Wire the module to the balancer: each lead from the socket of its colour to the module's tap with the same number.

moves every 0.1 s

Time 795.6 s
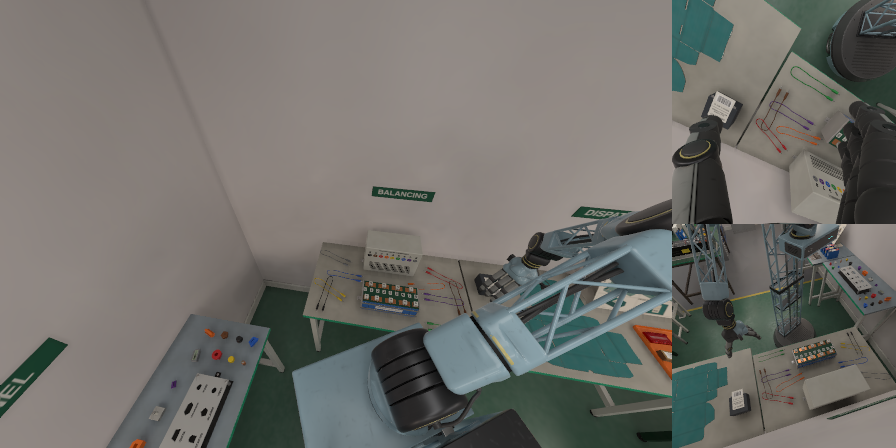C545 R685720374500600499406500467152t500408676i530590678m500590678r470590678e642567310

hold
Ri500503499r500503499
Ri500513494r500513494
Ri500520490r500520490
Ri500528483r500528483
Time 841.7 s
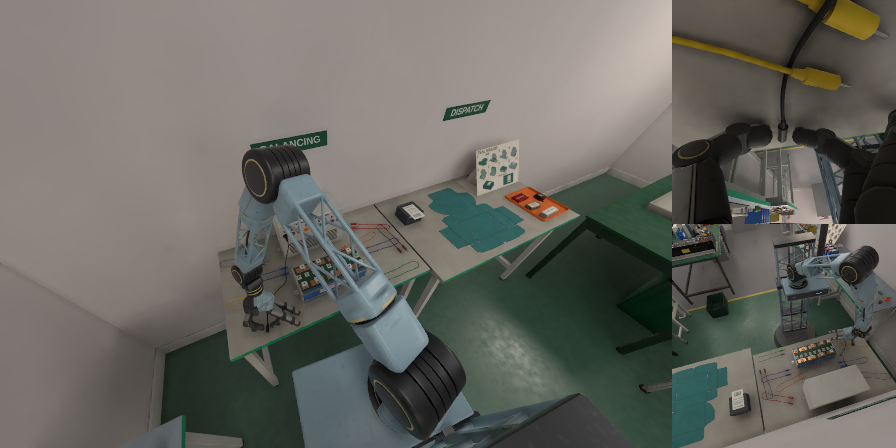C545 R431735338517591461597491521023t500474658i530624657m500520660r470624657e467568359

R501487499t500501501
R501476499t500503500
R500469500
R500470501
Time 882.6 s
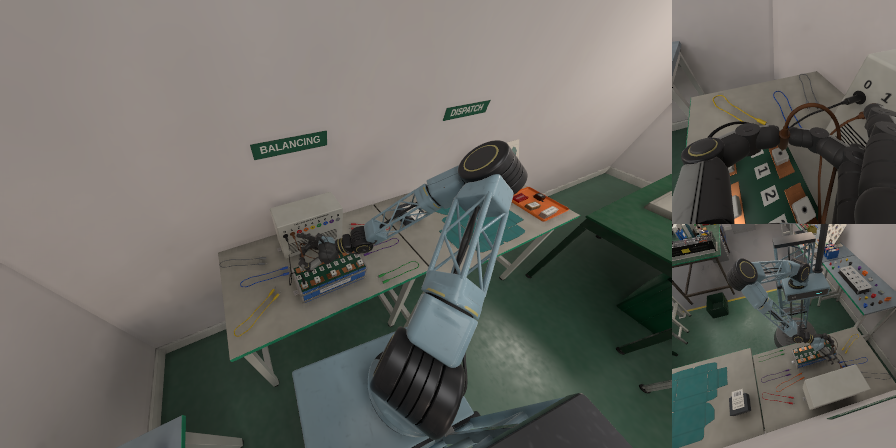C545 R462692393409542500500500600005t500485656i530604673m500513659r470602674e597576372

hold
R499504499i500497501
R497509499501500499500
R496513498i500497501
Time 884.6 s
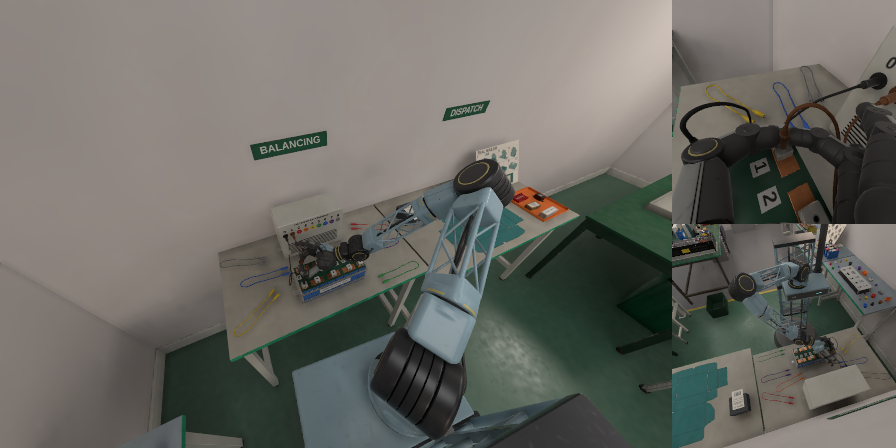C545 R460703393409542502500497600005t500485656i530597675m500513659r470602674e601591377

hold
hold
Ri500498501r500506497
R500503500t500511494i500505498m500480488r500509494
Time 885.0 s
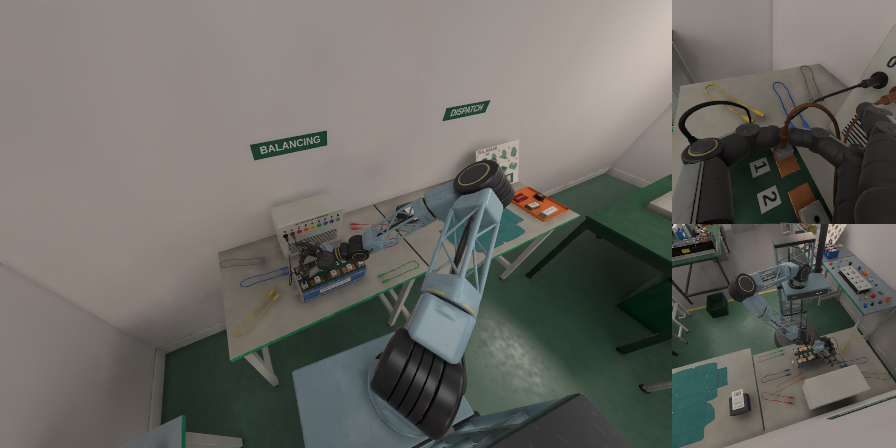C545 R460704393409542502501497600005t500485656i530597675m500513658r470603674e601591377

Rt500501499i500518489m500495497r500514490
R500502500t500494501i500521487m500506501r500518486
Rt500493502i500522485m500507502
R500500500t500493502i500520485m500507502r500509492
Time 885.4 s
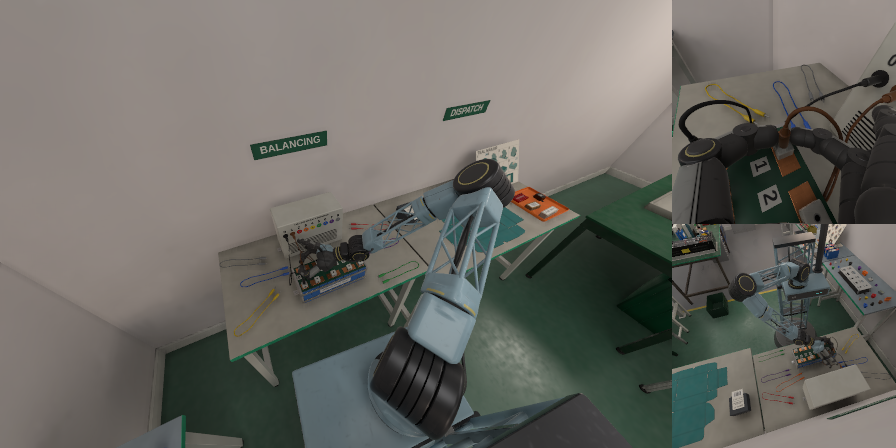C545 R461704393410543502501498600013t500481657i530616664m500517659r470621661e601590377

R504496500500500498500t500496501m500504501
R510492499500500495500t500499500i500504496m500501500
R514487497500500490500e490458487
R515484495501499486500i500499501e484447483
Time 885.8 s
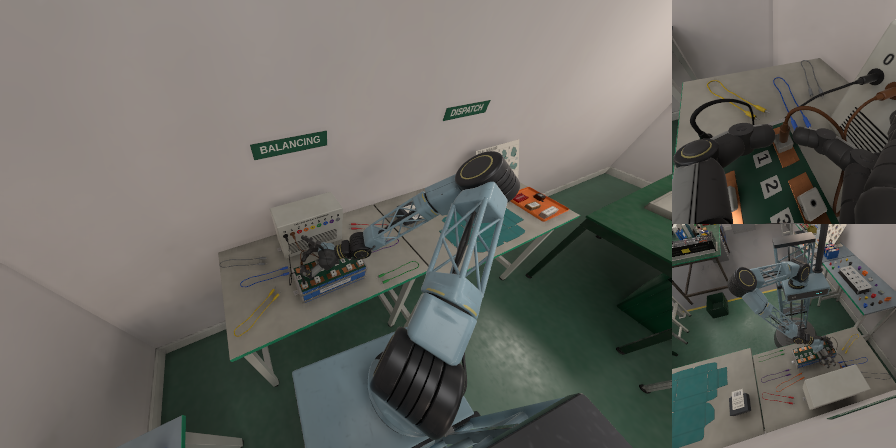C545 R464701392413549502501498600020t500478658i530625656m500521660r470624657e599581374

R512482494501499485500e477443481
R508483494501498485500e467442482
R505484494501498485500e458441482
R504484495502498486500e451441480
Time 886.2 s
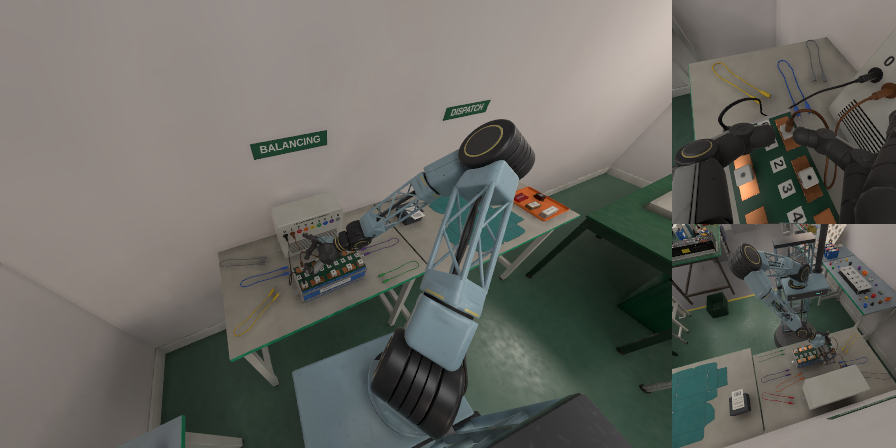C545 R468695390425566501498497600020t500478657i530625657m500521660r470624657e588559366

R503485494502498486500e446443478
R502485495501498487500e442447474
R502484495501498487500e440449471
R502484494501498487500e439453467
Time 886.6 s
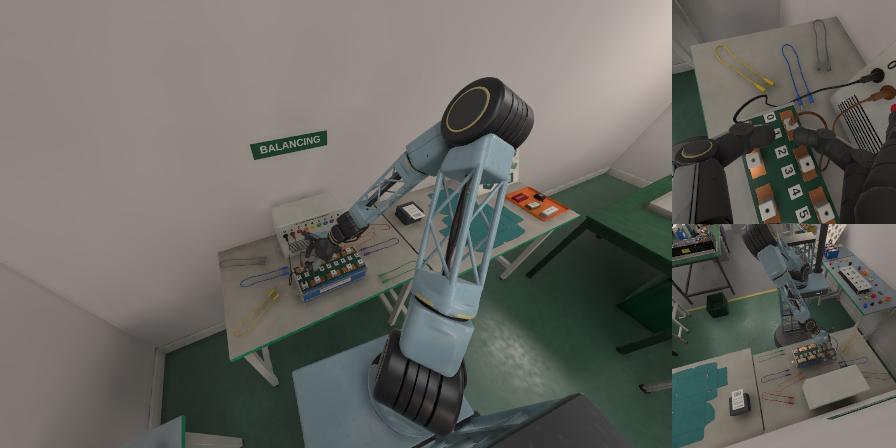C545 R470689387438578501495495600020t500478658i530624657m500521660r470624657e567538357

R502483493501497487500e440458465
R501483493501497487500e443463462
R501482493502497487500e447468461
R503481493502495486500e452472459
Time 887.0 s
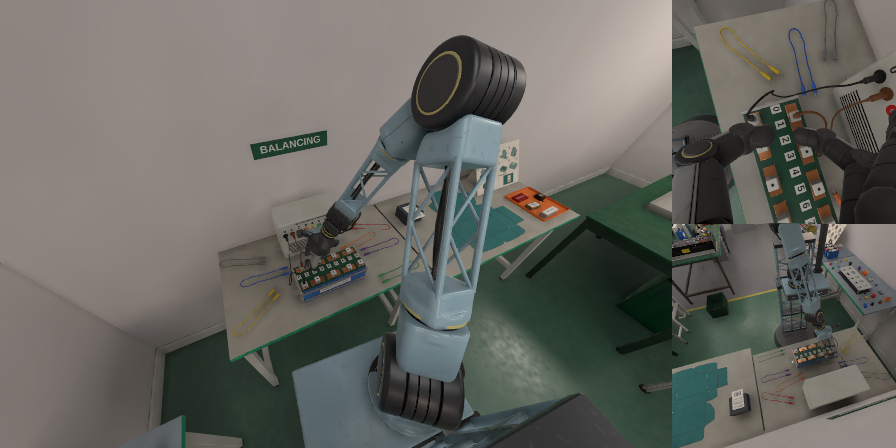C545 R471682385452588500491495599020t500478658i530624657m500521660r470624657e546523342

R506480493503492485500e458476459
R512481497504488487500e472482466
R519485503506481490500
R527492510507475495500
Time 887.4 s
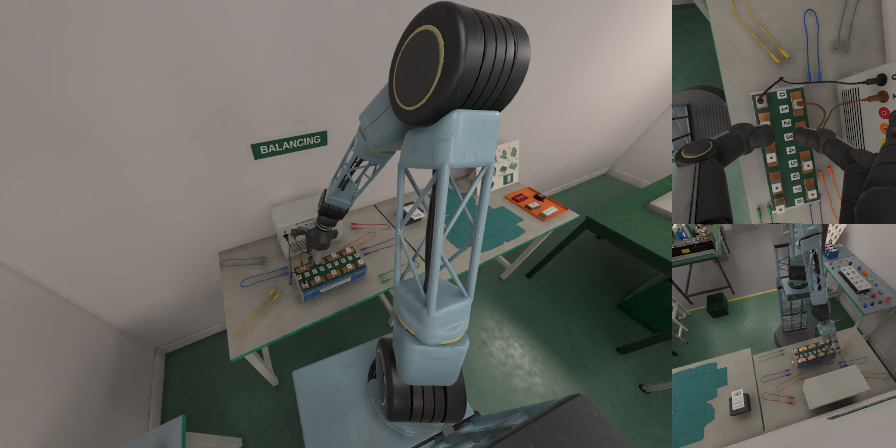C545 R476675384467595500474491596020t500478658i530624657m500520660r470624657e535515329

R529499516508472499500
R530503519508471502500
R530506525509468503500
R531508530510466504500
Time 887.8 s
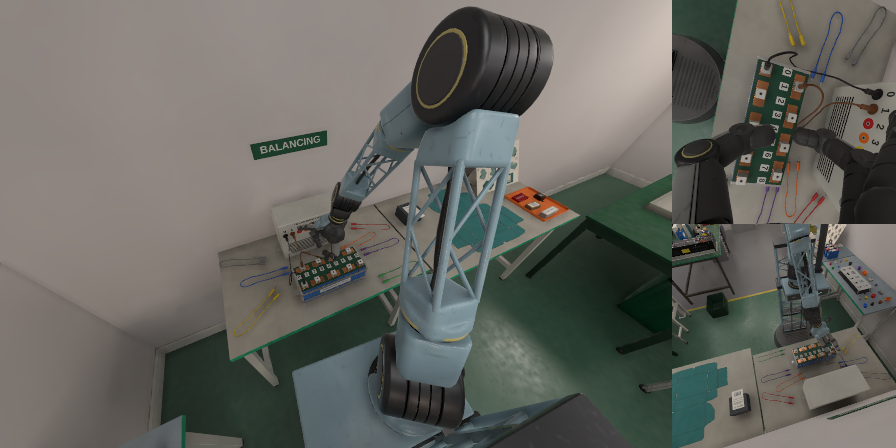C545 R488675391467594498437480575020t500478658i530624657m500520660r470624657e545518333

R532511534511465504500
R532512536511465504500
R530514538512465504500
R528515540512465504500
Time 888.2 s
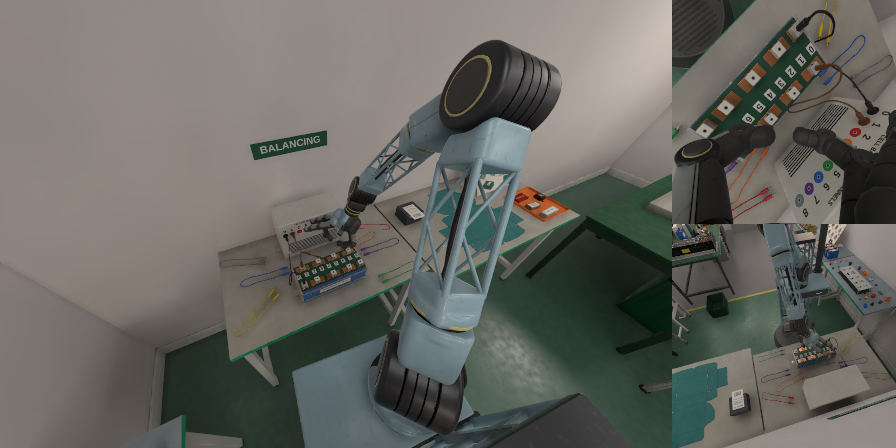C545 R500680405464593494411467533020t500478658i530624657m500520660r470624657e562527345

R527517543513465504500
R526517545513465504500
R525519547514466505500
R524520548514466505500
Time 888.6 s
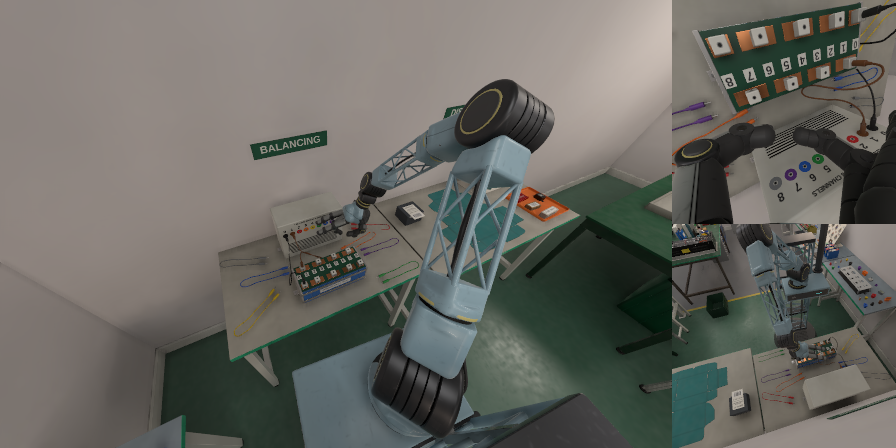C545 R511687423461592492410460481020t500478658i530624657m500520660r470624657e578543357

R524522550515466505500
R522523553515466504500
R521524555515466504500
R519525556515467504500
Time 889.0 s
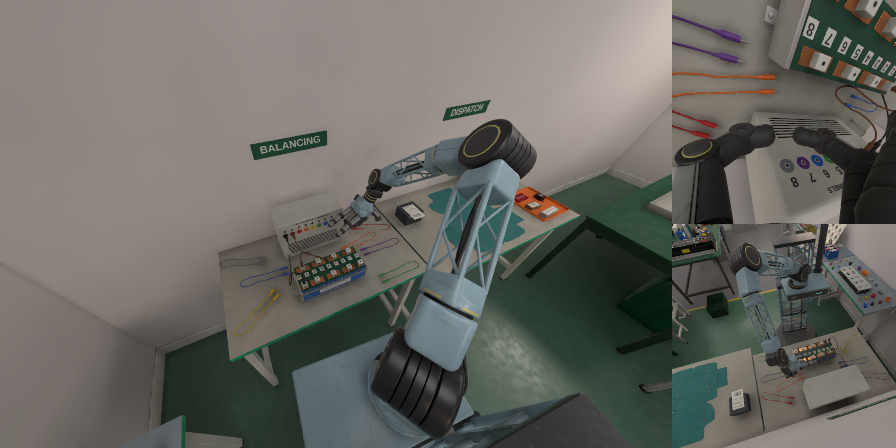C545 R520696444459591490434463434020t500478658i530624657m500520660r470624657e591564369

R517526557516468504500
R515527557515469504500
R513528557515471503500
R511528556514473503500
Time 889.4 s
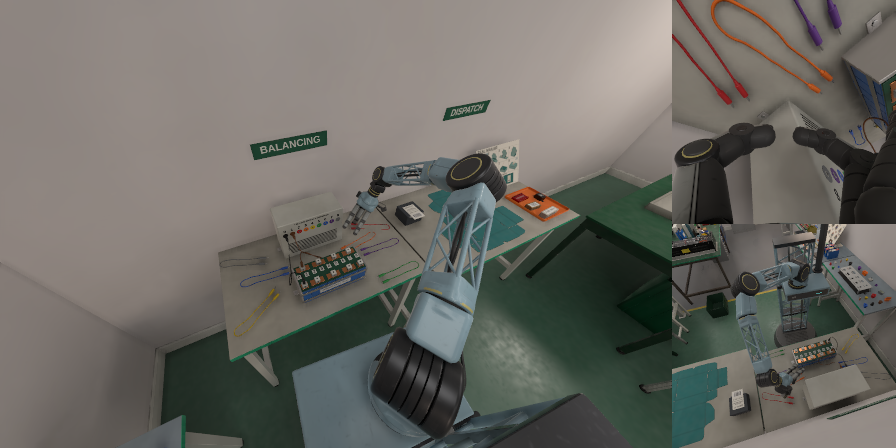C545 R527707467458590489473476407020t500478658i530624657m500520660r470624657e595591380

R508529551513477502500
R506530543511480502500
R503526530508486501500
R501520518505492500500e491532509
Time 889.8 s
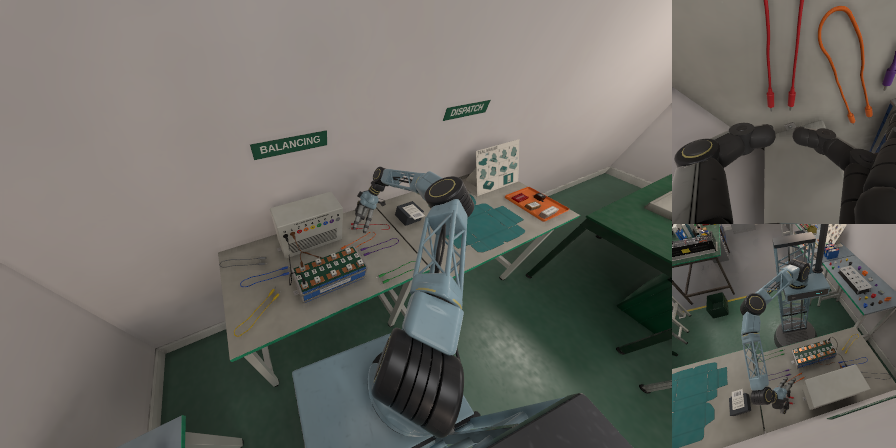C545 R531718484458590489502489401020t500478658i530624657m500520660r470624657e589613388

R499510509e499519502
R498504503
hold
hold
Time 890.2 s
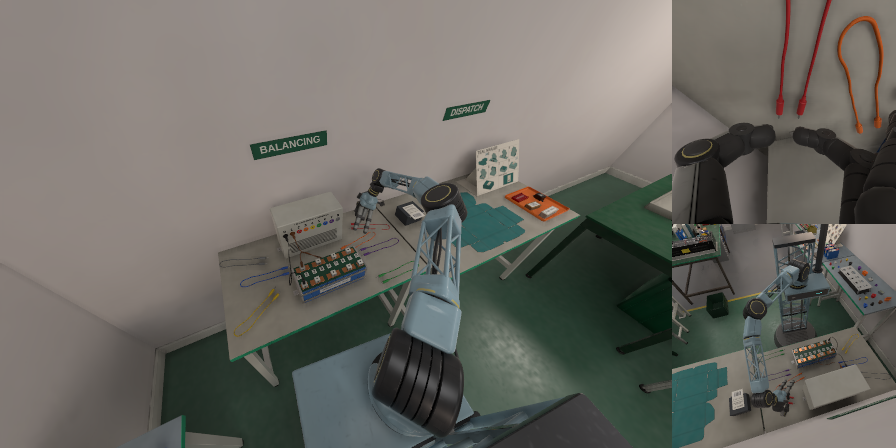C545 R531721487458590490504491400020t500478658i530624657m500520660r470624657e588618389

hold
hold
hold
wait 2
R498507500499501501500
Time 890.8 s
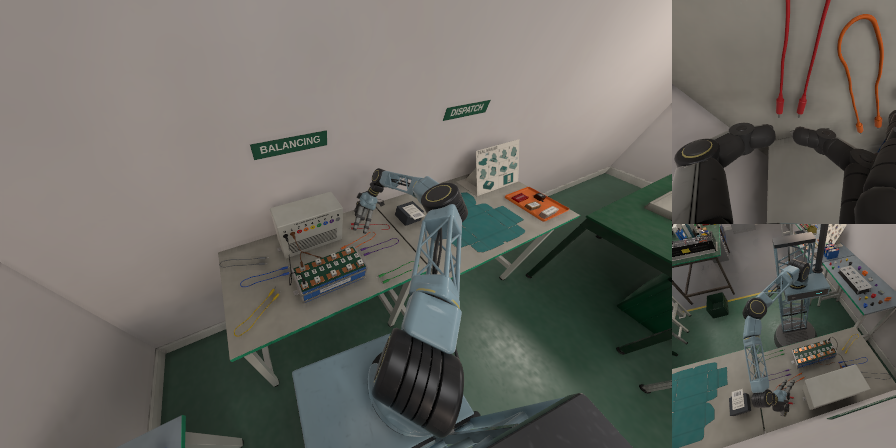C545 R531721487458590490504491400020t500478658i530624657m500520660r470624657e588618389

R496515499498501501500
R495525499497502500500
R495528499497502500500
R496526498497502500500
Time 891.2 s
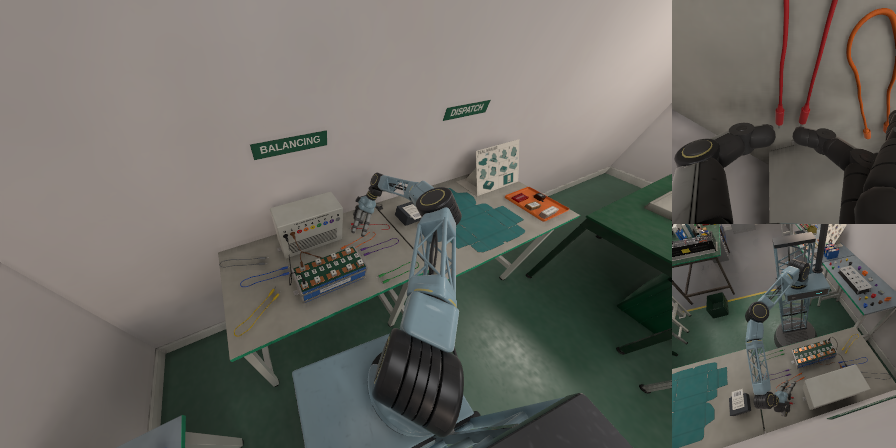C545 R529729486457590488502488401020t500478658i530624657m500520660r470624657e585624391

R498520499
R499513499
R500507500
R500504500
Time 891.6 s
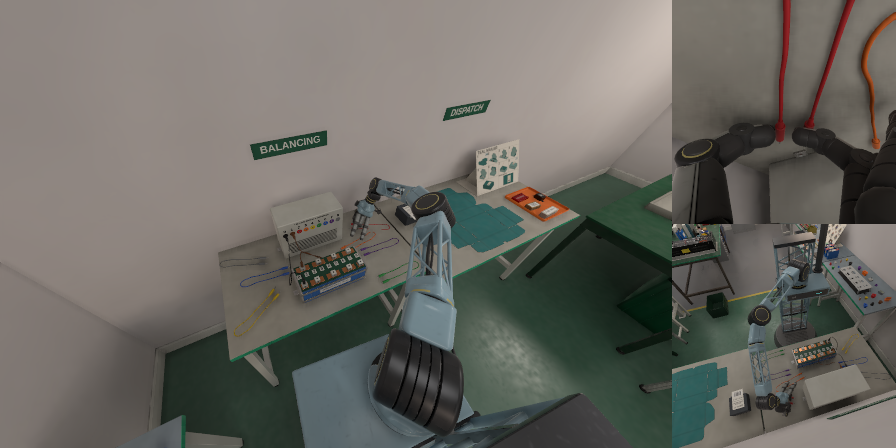C545 R528735486457589487501486401019t500478658i530624657m500519659r470624657e583629392

hold
hold
hold
Rt500502500m500498501
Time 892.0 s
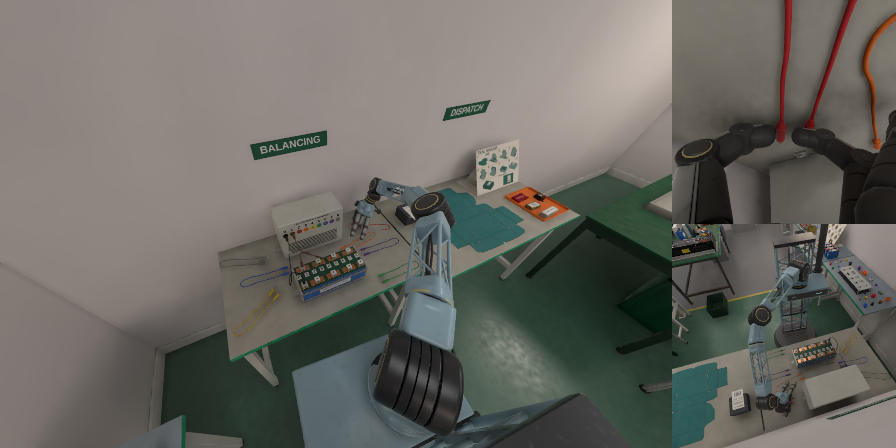C545 R528735487457590487501486401018t500478657i530624657m500519659r470624657e583629392

Rt500504500m500496501
hold
Rt500504500m500496501
Rt500504501m500496501
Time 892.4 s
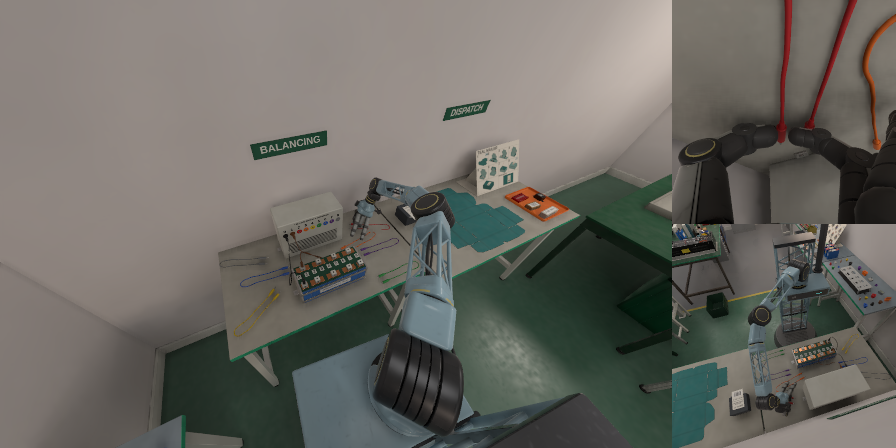C545 R528735486457590487501486401010t500481657i530624657m500515659r470624657e583629392

R500502499m500496501
Rt500504500m500496500
Rt500499500m500495500
Rt500502498i500498502m500495497r500498502
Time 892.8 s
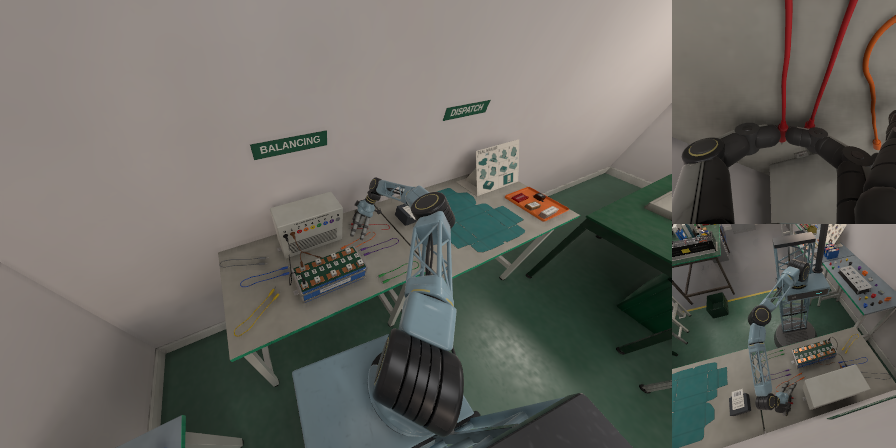C545 R529735487457590487501486401005t500483658i530624657m500512660r470624657e583629392

Rt500503498i500496504r500497503
Rt500505498i500494505m500494497r500495504
Rt500506498m500493497r500494505
Rm500492496r500494505
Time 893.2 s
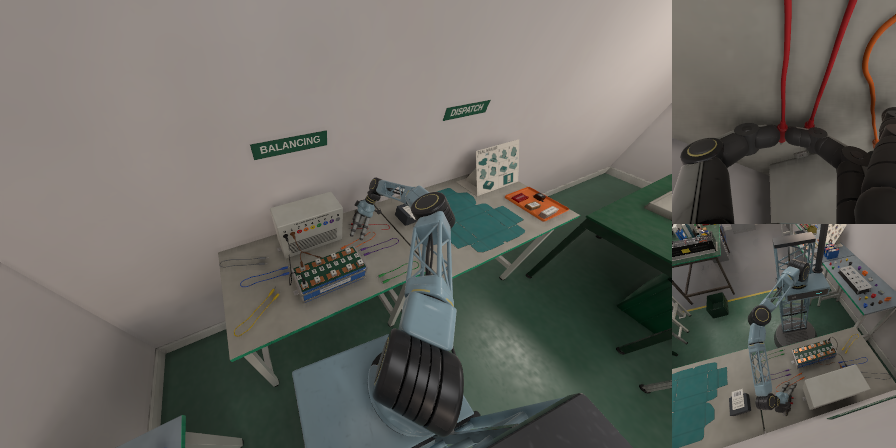C545 R529735486457590487501486401005t500483658i530619662m500511660r470620661e583629392

Rt500506497i500496503m500491495r500495504
Ri500495503m500490495r500496503
Rt500507496i500495503m500489494r500496503
R500499499
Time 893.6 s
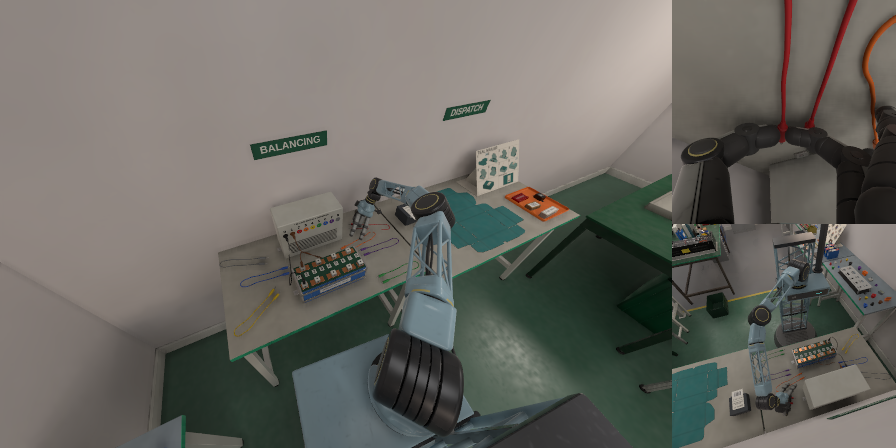C545 R529735486457590487501486401005t500483658i530613665m500511660r470614665e583629392

R500494499t500508496i500498502m500488493r500497502
R501483498499502501500i500498502m500487493r500497502
R503472498498505502500t500509495i500495503m500486492r500495503
R507459496496508504500i500492505r500492505
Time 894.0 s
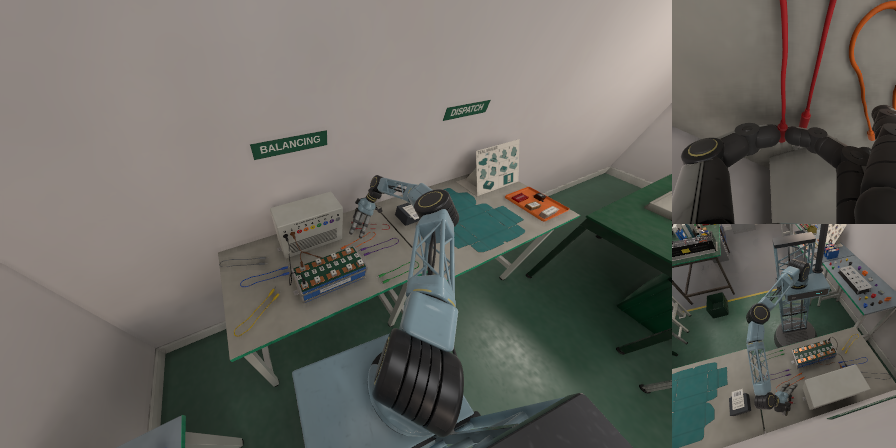C545 R529729486456589487498485401005t500483658i530611668m500511660r470610668e586624391

R510449494495511505500i500492505r500492505
R514439492493515507500t500510494i500492505m500484490r500492505
R516433490491519509500t500511494i500492504r500493504
R517431489489520510500i500495502m500483490r500496502
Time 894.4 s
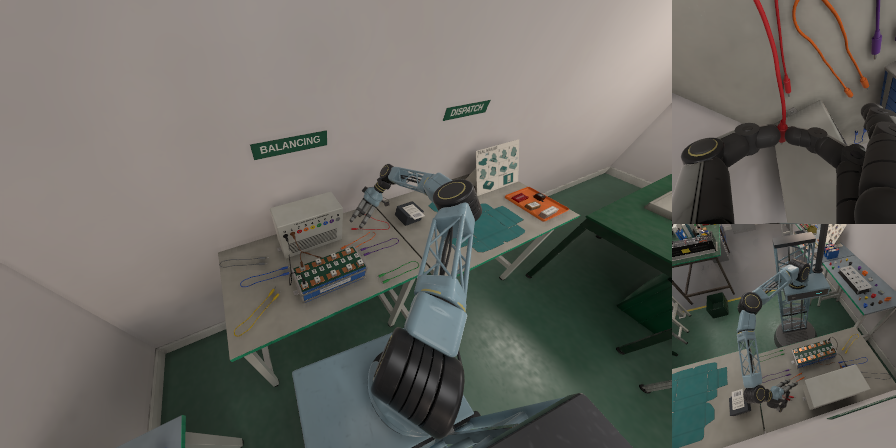C545 R534707483446584490480476405005t500483658i530601673m500511660r470601674e597610384

R518430489489520510500t500512493i500499501m500482489e533467474
R517429489488520511500i500502499r500501499
R518430488487519512500t500513492i500503498m500480487r500503498
R518432486486519512500i500503498r500504498
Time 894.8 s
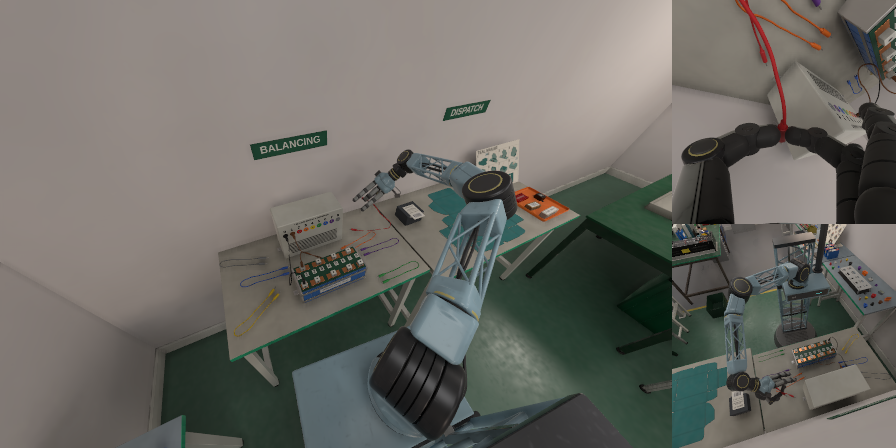C545 R540679478433574495459458419004t500484658i530600674m500511660r470600674e609596373

R518435483486518512500t500514492m500479487
R520441475486517512500t500514491m500478486
R521449467485515512500
R523459456485514512500t500515490m500477484r500499500
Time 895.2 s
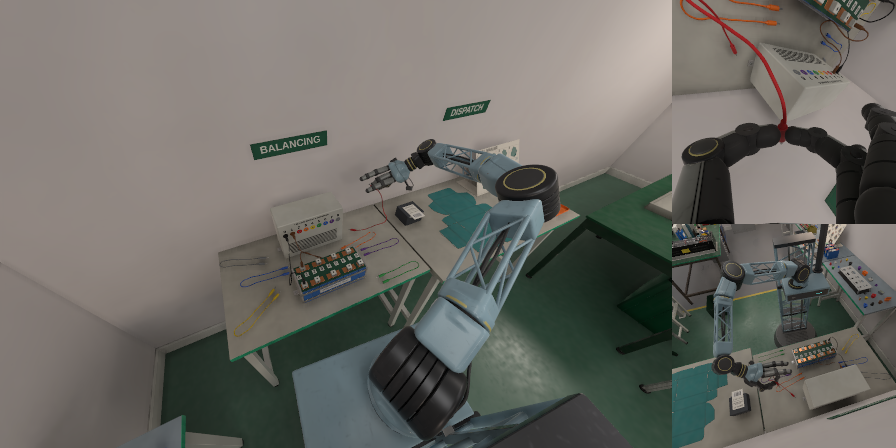C545 R547655469422563499449437441004t500484659i530603672m500511661r470603672e620584359

R524466447485513512500i500499501r500498501
R526472440485512512500t500516490m500476483
R526475437485511512500
R521479438486509510500t500517489i500498501m500475482r500498501
